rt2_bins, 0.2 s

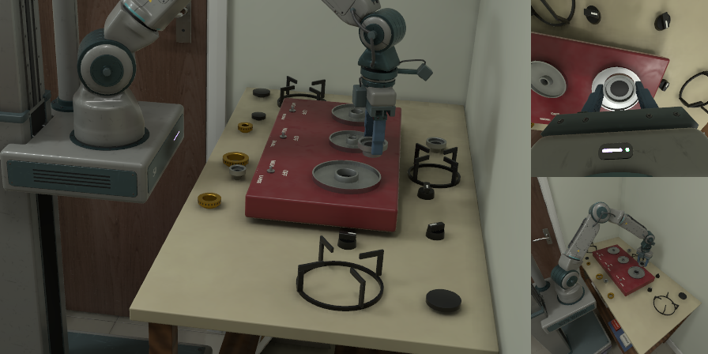R 607 -51 967, 1 0 -100, 24 -97 0, 57. Base. Camera 597 -1652 1627, -11 90 -42, 99 14 3

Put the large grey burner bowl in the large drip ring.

0 103 128 131 128 128 128 146 128 128 128
